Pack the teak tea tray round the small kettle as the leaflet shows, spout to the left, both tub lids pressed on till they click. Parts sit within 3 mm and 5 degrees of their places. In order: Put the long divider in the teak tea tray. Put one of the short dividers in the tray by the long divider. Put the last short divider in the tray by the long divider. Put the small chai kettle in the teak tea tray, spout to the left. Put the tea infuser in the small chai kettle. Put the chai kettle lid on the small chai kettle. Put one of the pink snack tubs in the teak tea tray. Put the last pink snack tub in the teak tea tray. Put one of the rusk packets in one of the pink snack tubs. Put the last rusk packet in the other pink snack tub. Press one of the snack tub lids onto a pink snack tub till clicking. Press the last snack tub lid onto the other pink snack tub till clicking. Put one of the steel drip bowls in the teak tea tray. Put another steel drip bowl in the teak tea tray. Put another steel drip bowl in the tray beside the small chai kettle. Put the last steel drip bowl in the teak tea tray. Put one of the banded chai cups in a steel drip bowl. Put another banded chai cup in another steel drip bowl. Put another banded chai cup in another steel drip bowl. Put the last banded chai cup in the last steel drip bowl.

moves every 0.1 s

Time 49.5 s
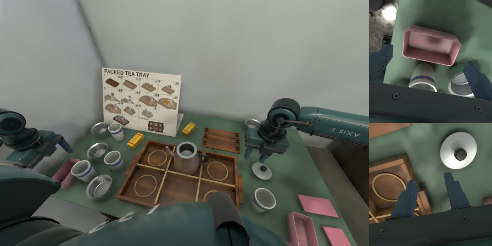C543 R563610316500600500596500473042e619542266 L385613311500600499510501599110e368524247

R540514496e515503477
R528509498e509502485
R514504499
hold
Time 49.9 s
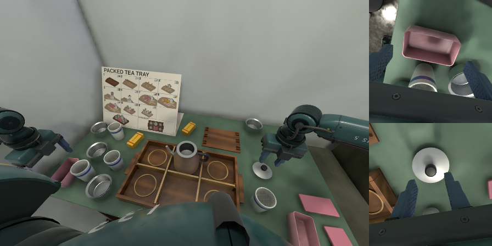C543 R578615315500600499596499472042e624542259 L385612311500600499510501599110e369524246

R500500500
hold
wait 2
R499500500
hold
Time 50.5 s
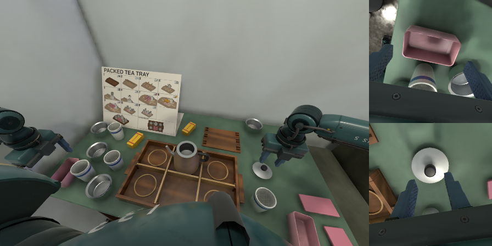C543 R578615315501600499596499472042e624542259 L385612311500600499510501599110e369524246

R499500500
hold
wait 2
R500514500500500500492
R500528501
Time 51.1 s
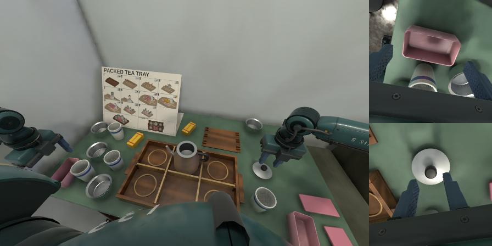C543 R578618315501600499596499472034e624543259 L385612311500600499510501599110e369524246

R501531500
R501524500
R500513500
R500504500501500500482
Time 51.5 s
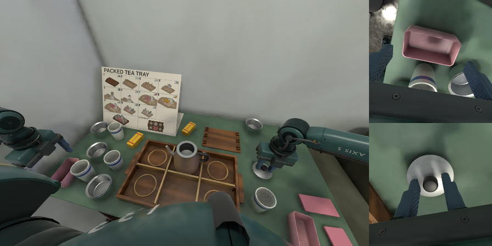C543 R578626315501600499596499472034e622547260 L385612311500600499510501599110e369524246

hold
R500500500
hold
R500499500
R500491500
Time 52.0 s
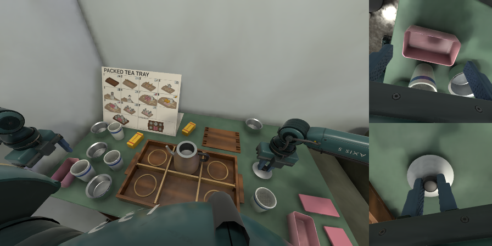C543 R578626315501600500596499472021e623547260 L385612311500600499510501599110e369524246

R497481500
R482471502
R464464504499499500500
R450464505e481484530
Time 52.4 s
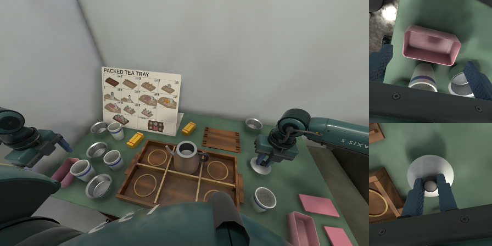C543 R571616316501600500596499472021e621544263 L385612311500600499510501599110e368524246

R443466506500499500500
R442469505500499500500
R442469505500498500500
R442469506
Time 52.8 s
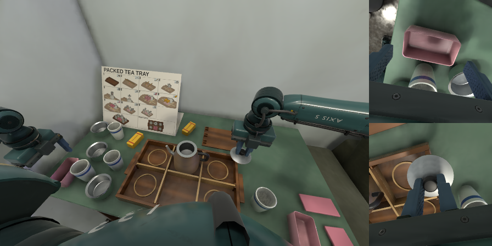C543 R548602318501600500597499474021e609537277 L385612311500600499510501599110e369524246

R441469506500499501500
R439474506500498501500
R438481506
R438488506500498500500
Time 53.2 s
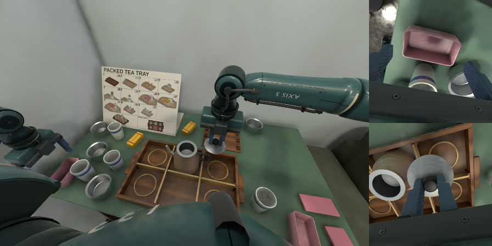C543 R522591321501600500597499476021e590532290 L385612311500600499510501599110e369524246

R442494505
R454499504
R468502503
R484502502
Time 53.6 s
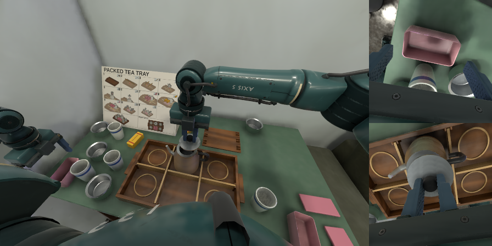C543 R503590323501600499597499477021e572532296 L385612311500600499510501599110e369524246

hold
hold
R501501500500499500500
hold
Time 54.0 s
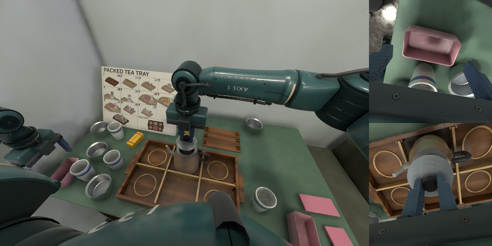C543 R501590323501600500597499478021e571532297 L385612311500600499510501599110e369524246

hold
R500509500
R500518500 L500502500
R500520500 L500514500
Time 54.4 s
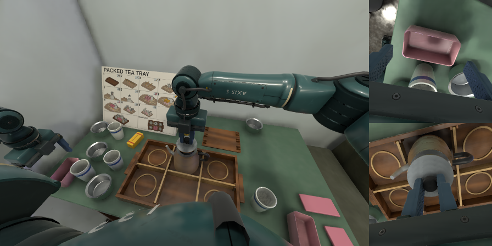C543 R502594323501600500598499478021e571534297 L385612311500600499510501599110e369524246

R500515500 L501525500
R500512500 L501527501
R500508500 L500522501
L500512500
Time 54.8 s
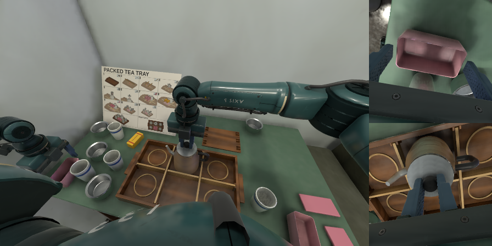C543 R502599323501600500598499478021e571537297 L385622312500600499510501599110e368526251

R500501500500500500513 L500504500500500500487
L500500500
hold
hold
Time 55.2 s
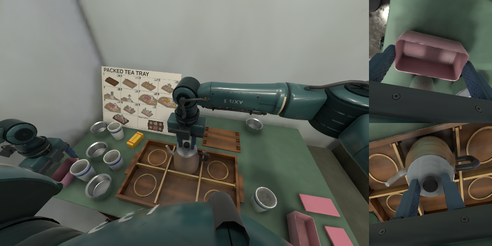C543 R502599323501600500598499478034e571537297 L385623311500600499510501599100e368526251

R500498500 L500498500
R500489500 L500491500
R503480498501498500500 L500480500
R515476490503493500500 L503461499
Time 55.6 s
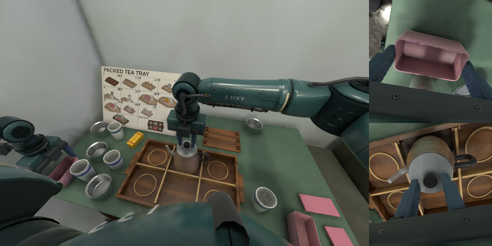C543 R502595323501600500598499479034e572535297 L385619311500600499510501599100e368525249

R530480481505487500540 L507445498
R542492474506482500540 L512437497500501500500e503491478
R548506470507478500540 L520441496
R550514468508477500540 L538464494500502500500
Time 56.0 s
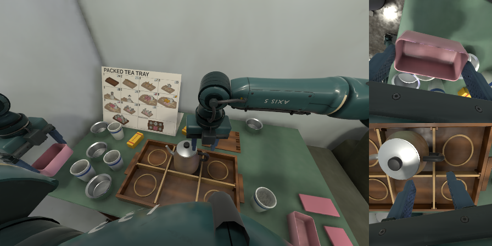C543 R517591313500600509600500503053e590532290 L390596311500600500511500599100e369521241

R550515467508477501540 L556488491499502500500
R549514467507477501540 L566503490499503500500
R549514469507477502539 L567506492
R552515478507476503500 L566507499500503499500
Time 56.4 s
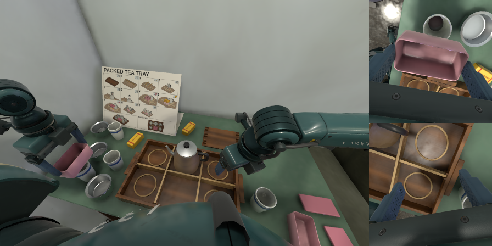C543 R538597299492598519593500536089e614536272 L415593307499600499514501599100e368525250

R555515487507476503500e551510422 L566507507500503499500
R558514491507477504500 L566507510
R558513489506478504500 L566508508500502500500
R556512480505480504500 L566509501500503500500
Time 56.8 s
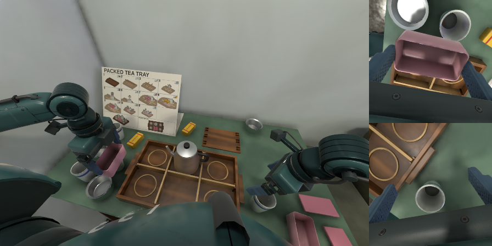C543 R561604294479595524576501564110e632541237 L442597310500600499518501598100e374546279

R552511471505481504500 L566511495e548547566
R546511461505481504500 L565512487500502499500e553538557
R539511454504481505500 L564512480500502499500e557526551
R531511451503481505500 L560512474500503499500e558512545
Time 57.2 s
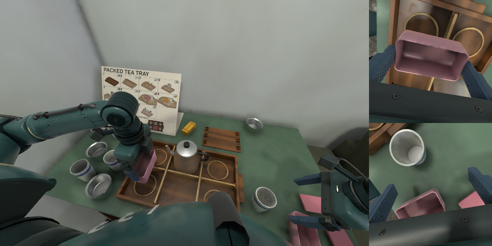C543 R579607279466591523557500582110e631541201 L469601305500600499521501598100e395562304

R523511451503481505500 L553513472e556503538
R518509461503484504500 L540512476500502500500e545499527
R514506475502488503500e488501476 L527510483e531501516
R508504488 L513506492
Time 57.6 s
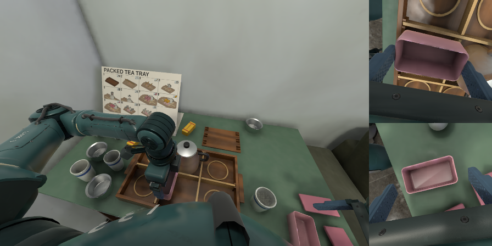C543 R587611264457588518539500592110e623540183 L485605296499600500524500597100e415563316

L505502498
hold
R500500500
L500502500
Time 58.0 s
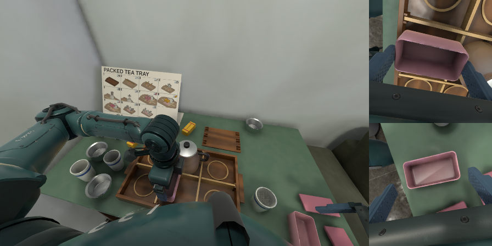C543 R588611262455588517536500593110e623540182 L487606295500600500524500597100e416563316

L499515500
R498501501 L499528500
R490510505 L499532500
R483520507 L500528500
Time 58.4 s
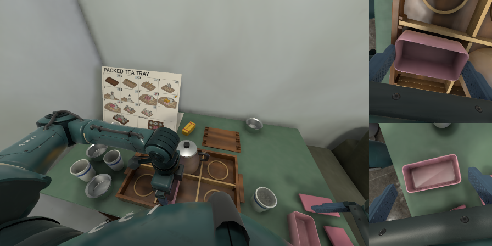C543 R587613263455588517536500593110e624540184 L487615295499600500524501597100e415567314

R486525505 L500519500
R494522502 L500510500
R500513500500500500500 L500504500
R501505500500500500487 L500501500500500500510
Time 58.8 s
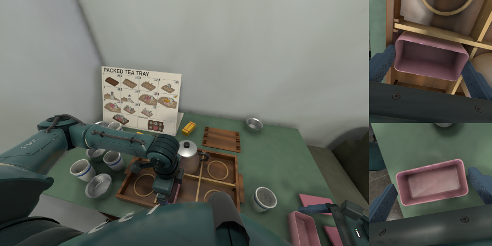C543 R583621264455588517535500594110e627540190 L487621295500600500524500597100e414570313

hold
hold
hold
R500498500 L500498500
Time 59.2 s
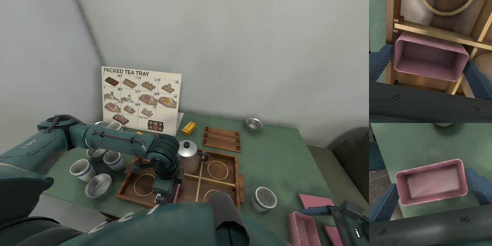C543 R583622264455588517535500594100e627540190 L487621295499600500524501597110e414570313

R500491500 L500491500
R499481502 L499481501500499500500
R495466509500499500500 L495467509500495501500
R488454517 L488457519500490502460
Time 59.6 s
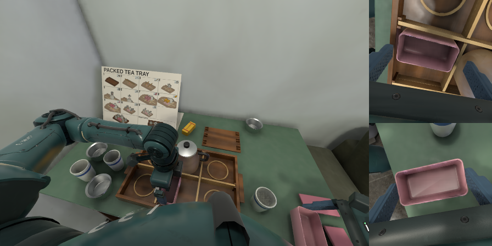C543 R582611266455588516535500594100e626540189 L485611297499600500519501598109e414566314

R481451524500498500500 L480458531500483503460
R473455527 L474467540500477504460e476466497
R463469531500498501500 L471485547500474505460e473472493
R456484534500497501500 L469501550500472505465e478484490
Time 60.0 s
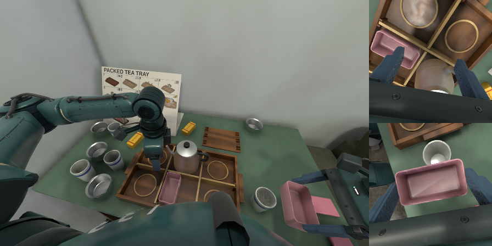C543 R572596276455588515533500594100e631540202 L476600312494600499491501600078e405554313

R449495533 L468512551499472505500
R446499528500498500500e502494576 L468515550498472505500e491500493
R443502521500498500500 L468517549498472505500e494502495
R442503516501498500500 L468517549498472505500e498502498
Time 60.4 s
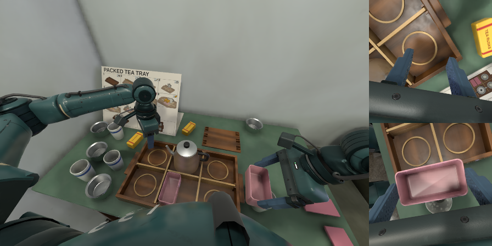C543 R547595289455588513529501596100e632538233 L462606335488599491448501585052e400553310

R440506510501498500500 L469516549498472505500
R439508504500498501500 L470516548497472504500
R439509498500498501500 L472516547497473504500
R441510494500498501500 L474515543497475503500
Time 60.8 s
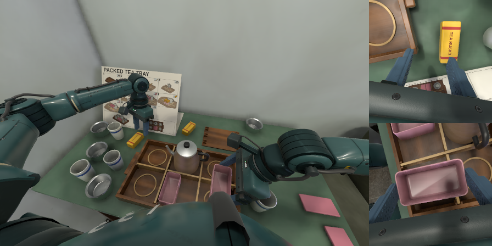C543 R522598290454588512526500597100e622539262 L449613355487597481419501558052e402555311

R444510497500497500500 L480511533498481502500
R449509503e454509547 L487508523499487502500
R460506506501498500500e464506533 L494504512499494501500
R473505506e476505520
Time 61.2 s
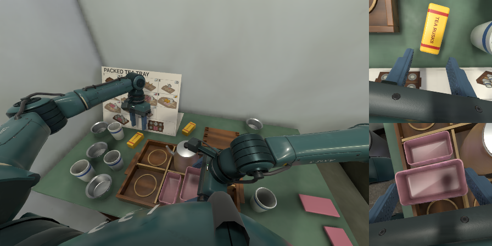C543 R503602291454588511523500597100e604544282 L444616363489597476410500544052e408556314

R487503505e489503509
R496501502e496501503
R500499501e501498500
hold
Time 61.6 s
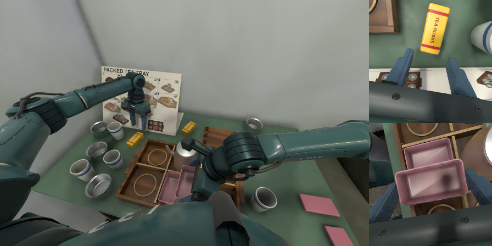C543 R501602292454588511523500597100e600543284 L444616363489597477410500544052e408556314

hold
hold
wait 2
R501500500
hold
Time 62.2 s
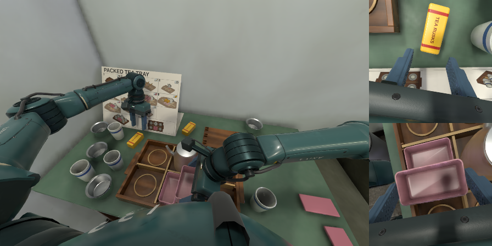C543 R501602292454588511523500597100e601543284 L444616363489597477410500544052e408556314

hold
hold
R500512500
R500524500
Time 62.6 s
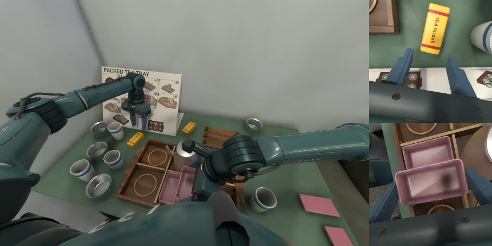C543 R501604292454588511523500597100e601544284 L444616363489597477410500544052e408556314

R500531500
R500529500 L500502500500500500496
R500525500 L498512497
R500520500 L497522493
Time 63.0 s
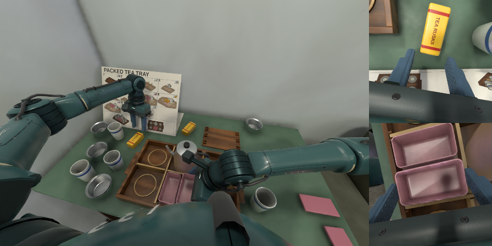C543 R501617292454588511523500597100e600553283 L444619362489597477410500544048e407557314

R500514500 L497524494
R500509500 L499518498
L500510500
hold
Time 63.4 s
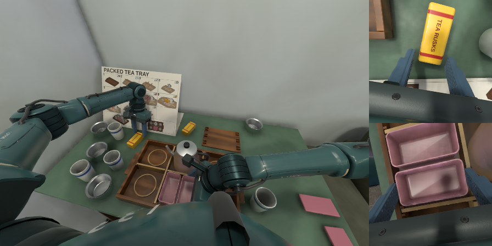C543 R501620292454588511523500597100e600555283 L443625361489597477410500544048e407560313

hold
R500500500500500500509 L500500500501500500485
hold
hold
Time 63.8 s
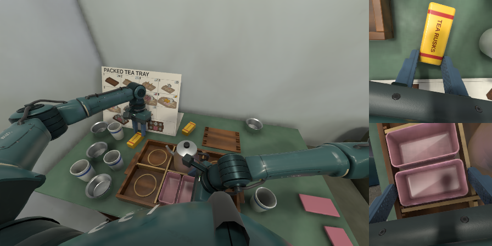C543 R501620292454588511523500597109e600555283 L444625361489597477410500544036e407560313

hold
hold
R500500500
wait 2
R500491500 L500491500
R503482499e504484501 L501480498
R519479494499499498500 L507465491501499500500
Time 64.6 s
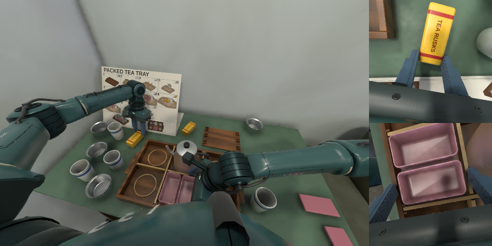C543 R502616291454588511523500597109e600553283 L444622361489597478410500544036e406558313

R537483488498499495500 L516456481502498499500e486482496
R552491488498498493500 L526458469503497498500
R559500491499498492500 L532469459504496498500
R562505496498498492500e537485458 L536479454505495498500
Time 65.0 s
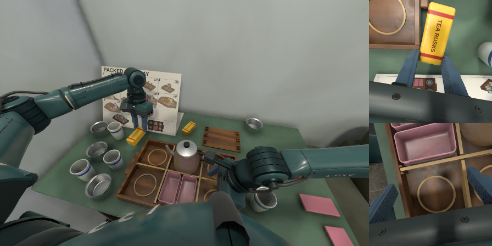C543 R521612287461592508520500598109e614544272 L453605349492598482409500541036e400553310

R563506498498498492500e534486455 L537484452506495498500
R563506498498498492500e530489453 L538487451505495497500
R563506495499498492500e527492450 L539489450505494497500
R563505491499498493500e523494446 L540493450505494497500
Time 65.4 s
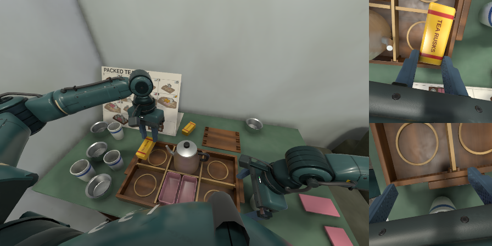C543 R547615286471596505518500598109e627540252 L468600329496599491406499533036e400553310

R562505487498498493500 L540497450506495498500
R561504483498499493500 L538499452505495498500
R560505479499499492500 L535500456505495498500
R558505475499498492500 L527501466504496498500
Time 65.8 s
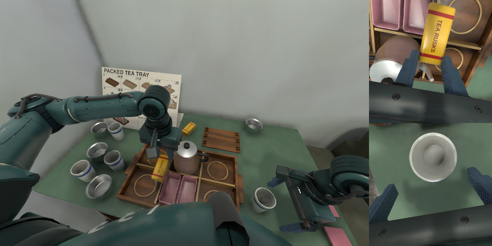C543 R569617280479598503516501599109e633540227 L482599312499600498404499527036e410556316

R556505472499498492500 L519503476503497499500
R555504469499498492500e494509438 L510502488
R553504467499498492500e487510439
R549504466498498492500e485509445 L500500500
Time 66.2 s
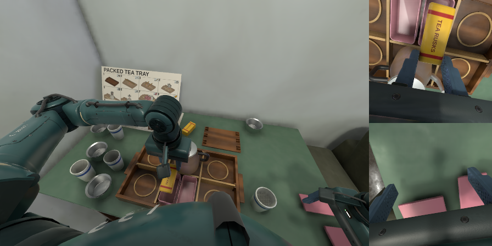C543 R594618266490600501513500599109e631542201 L489599303500600502403499524036e417557318

R545504469499498492500e483506454
R537504477499498493500e486505467
R527503486499499495500e491503480 L500500500
R514501494e497499494
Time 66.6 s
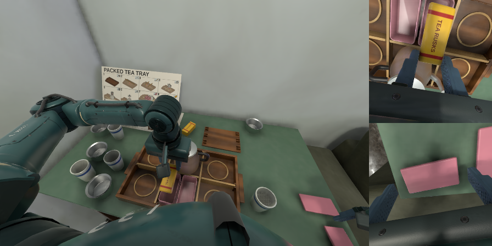C543 R610620257499600500510500599109e625545186 L489599303500600502403500524036e416557318

R505500499e500497498
Re501499501
hold
hold
